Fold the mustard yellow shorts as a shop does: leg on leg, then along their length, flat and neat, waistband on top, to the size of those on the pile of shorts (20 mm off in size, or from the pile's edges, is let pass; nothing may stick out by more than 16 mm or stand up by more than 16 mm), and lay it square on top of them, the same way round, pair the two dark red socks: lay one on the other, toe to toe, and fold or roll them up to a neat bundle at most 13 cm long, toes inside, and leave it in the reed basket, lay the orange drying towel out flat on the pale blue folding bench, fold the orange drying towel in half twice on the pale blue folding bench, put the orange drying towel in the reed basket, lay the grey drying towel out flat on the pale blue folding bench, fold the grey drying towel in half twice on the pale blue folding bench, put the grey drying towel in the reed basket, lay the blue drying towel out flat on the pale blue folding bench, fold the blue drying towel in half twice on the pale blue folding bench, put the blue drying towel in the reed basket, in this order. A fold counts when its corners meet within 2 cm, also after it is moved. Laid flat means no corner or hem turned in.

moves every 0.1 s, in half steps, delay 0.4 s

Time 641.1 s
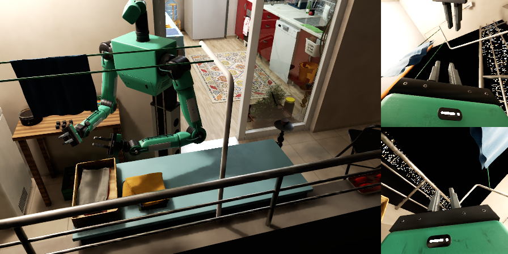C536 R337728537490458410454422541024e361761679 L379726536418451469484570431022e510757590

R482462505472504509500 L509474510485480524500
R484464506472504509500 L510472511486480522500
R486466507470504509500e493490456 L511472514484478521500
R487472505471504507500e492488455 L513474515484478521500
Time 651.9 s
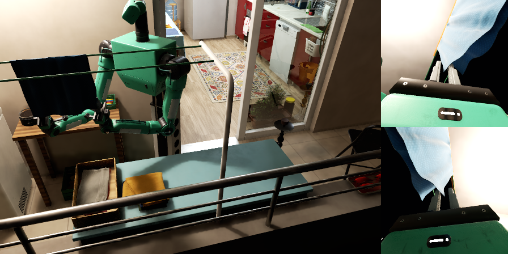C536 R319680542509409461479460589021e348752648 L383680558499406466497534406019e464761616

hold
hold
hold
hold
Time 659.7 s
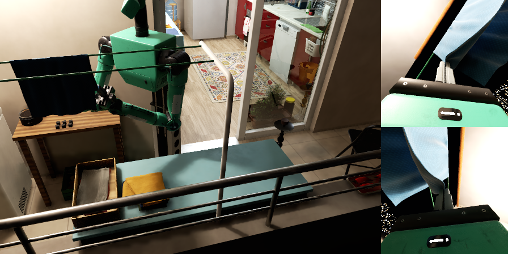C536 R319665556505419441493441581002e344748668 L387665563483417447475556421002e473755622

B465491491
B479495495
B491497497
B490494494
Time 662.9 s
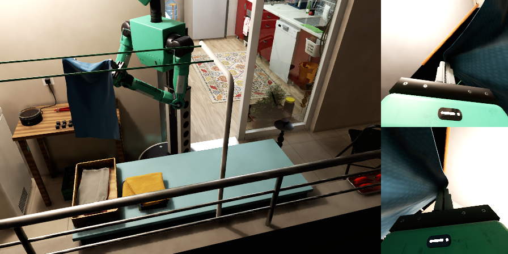C536 R317665649494419442508441581002e362748754 L385665644474417451461556427002e480755685

hold
hold
hold
hold
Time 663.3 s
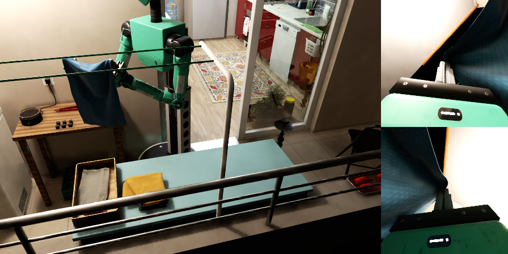C536 R317665649494419442508441581002e362748754 L385665644474417451461556427002e480755685

hold
hold
hold
hold
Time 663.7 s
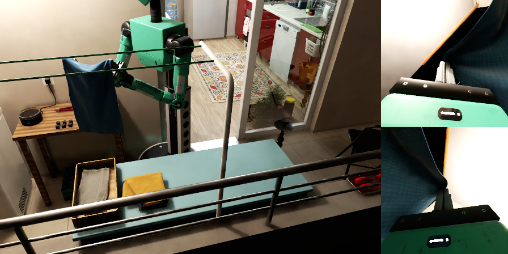C536 R317665649494419442508441581002e362748754 L385665644474417451461556427002e480755685

hold
hold
hold
hold
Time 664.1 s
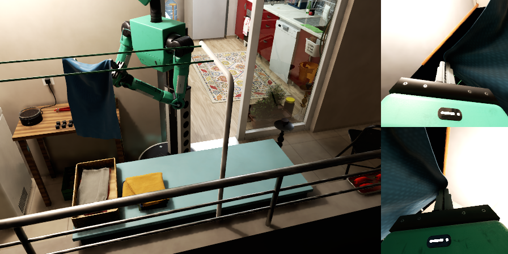C536 R317665649494419442508441581002e362748754 L385665644474417451461556427002e480755685

hold
hold
hold
hold
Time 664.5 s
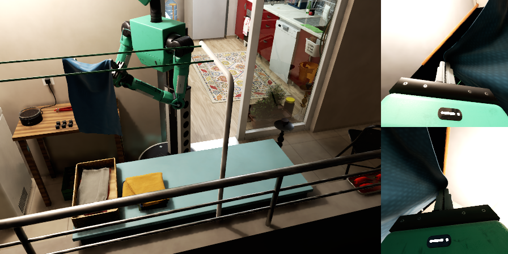C536 R317665649494419442508441581002e362748754 L385665644474417451461556427002e480755685

hold
hold
hold
hold
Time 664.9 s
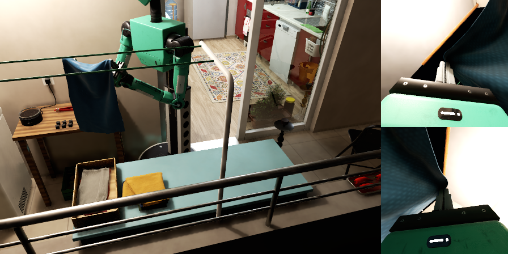C536 R317665649494419442508441581002e362748754 L385665644474417451461556427002e480755685

hold
hold
hold
hold
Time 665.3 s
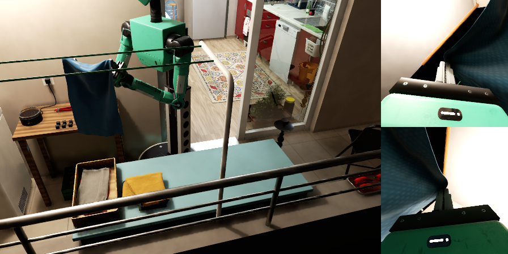C536 R317665649494419442508441581002e362748754 L385665644474417451461556427002e480755685

hold
hold
hold
hold
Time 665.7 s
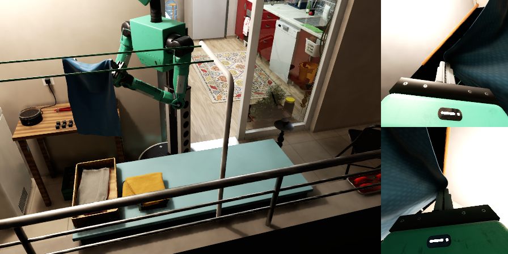C536 R317665649494419442508441581002e362748754 L385665644474417451461556427002e480755685

hold
hold
hold
hold
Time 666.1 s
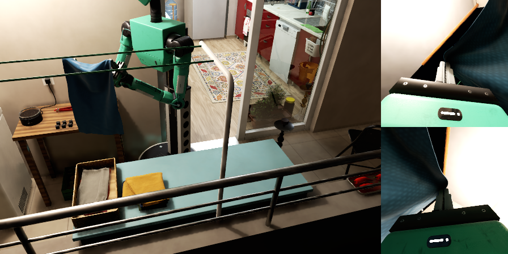C536 R317665649494419442508441581002e362748754 L385665644474417451461556427002e480755685

R512498508500504500500 L511498496500504500500
R522496519500508500500 L520498489500508500500e517502505
R532496525500510500500 L531498485503512499500e527500514
R539496530500512500500 L535496485503514499500e532500512
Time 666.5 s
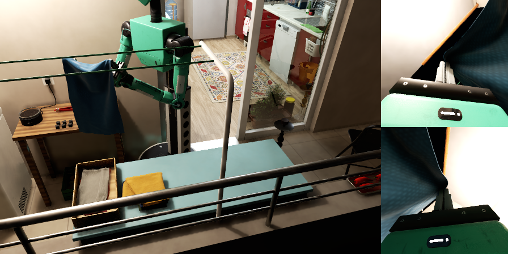C536 R317665649494419442508441581002e362748754 L385665644474417451461556427002e480755685

R542496534500512500500 L534496482503516499500e532500508
R541496531502514501500 L533498480503514499500e530500507
R542496529502514501500 L530500481503514499500e529500504
R541496531500512500500 L527500484502516501500e530500491
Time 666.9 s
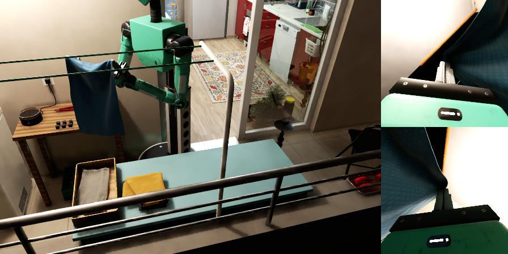C536 R321664653491419442513441580002e367750757 L389664641469418452457557430002e484755687

R541498531500512500500 L527498484502514501500e532500477
R542498529500514500500 L527496484503514499500e534500473
R544496528500514500500 L526498485503514499500e534500473
R544496528500512500500 L525498487503512499500
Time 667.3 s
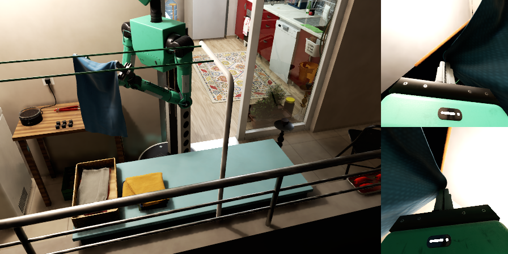C536 R331664661484420442522440577002e381754762 L396664637463419455448558437002e494755687

R545496527500512500500 L524498486501512498500
R544498528500512500500 L521498487501514498500
R545498527500512500500 L521498487503512499500
R543498526500512500500 L521498487503512499500
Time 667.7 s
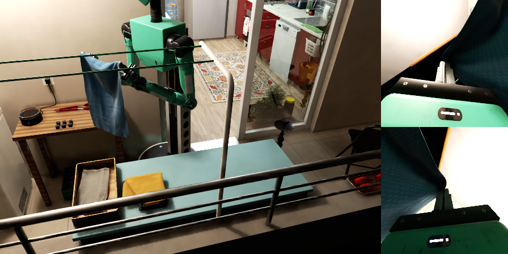C536 R340664667477421443529439574002e395756765 L402664633458420458443560444002e501755681

R542498528500512500500 L520498489500512500500
R541496525500512500500 L517498490500512500500
R531496518499510502500 L511498494503508499500
R521498512499506502500 L508496497503506499500
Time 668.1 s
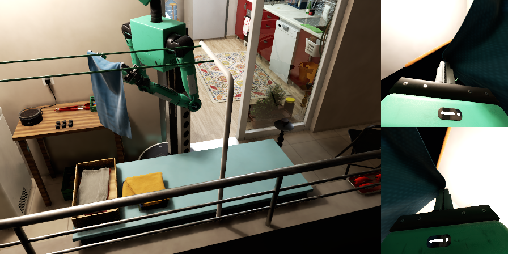C536 R348664672473421445535439571002e407756767 L405664630453421461439561449002e507755677

hold
R502498505 L501498503
hold
hold
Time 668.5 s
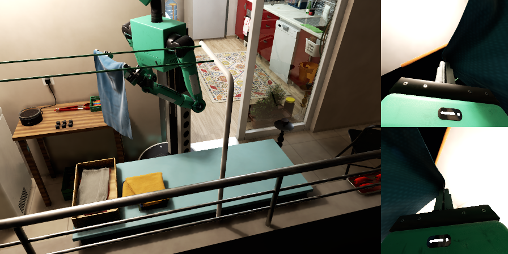C536 R356664676468421447541438568002e422753769 L408664628450421464436562455002e513753671

hold
hold
R500500504
hold
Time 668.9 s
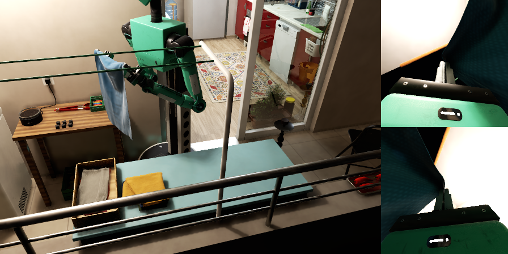C536 R357663676468421447541439567002e423753769 L408664628449422464435562455002e514753670

hold
hold
hold
B500500501
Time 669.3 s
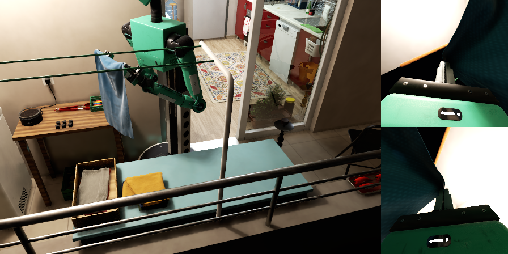C536 R357664677468421447541439567002e423753770 L409664628449421464435562455002e514753670

B501500507
B503500517
B506501527
B507501535
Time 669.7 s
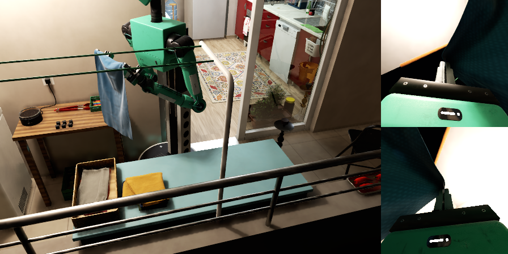C536 R357664676468421447541439568002e423753770 L409664628449421464435562455002e514753670

B509501544
B510501552
B512502560
B512502566
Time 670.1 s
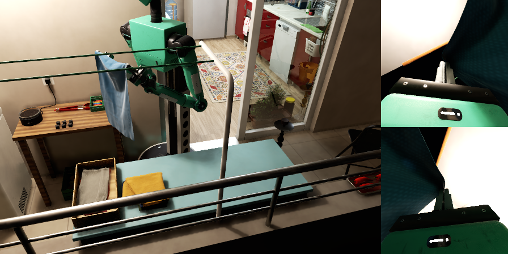C536 R359664669472421446537439570002e421753767 L414664624452421461438562451002e516753672

B513502570
L501498503498500499500 B514502574
B515502577
B516503580
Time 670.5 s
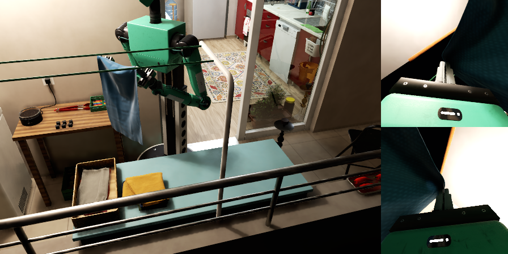C536 R368664650481421442524439575002e413753757 L430664614459421454447562442002e522753678

B516503579
B515502578
L502498505 B514502576
B514503573
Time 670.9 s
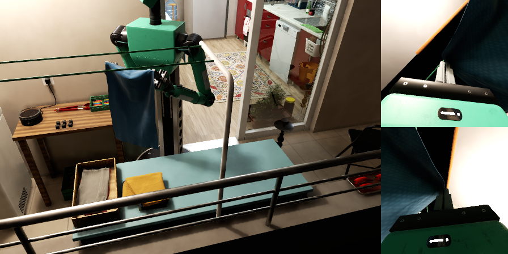C536 R389664623497421439504439579002e404753737 L458664605472421445465562430002e531753692

B513502568
B512502563
B511502557
B510501548
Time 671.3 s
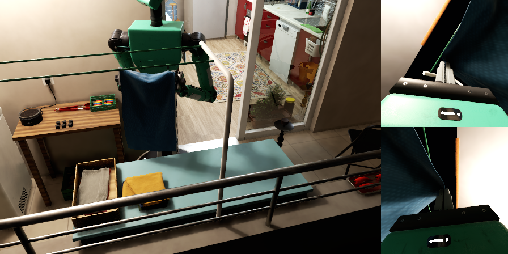C536 R410664607510421439488439578002e401753723 L481664603484421440480562424002e535753702

B508500540
B506501531
B504501522
B502500512
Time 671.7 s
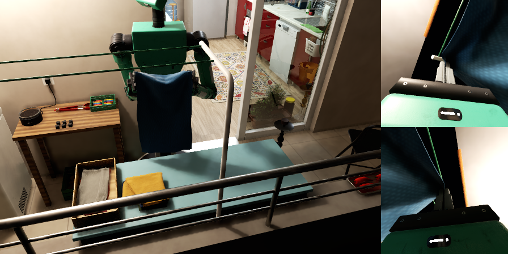C536 R432664596521421442474439574002e401753708 L502664605495421438494562422002e536753713

B501499506
B502497509
B504494518
B506491529
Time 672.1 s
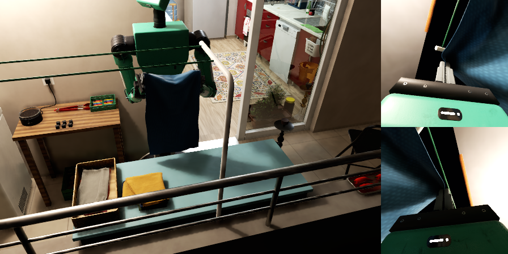C536 R442664592526421444467439572002e402753700 L512664608501421438501562421002e536753718

B508488539
B510485548
B512483556
B514481562
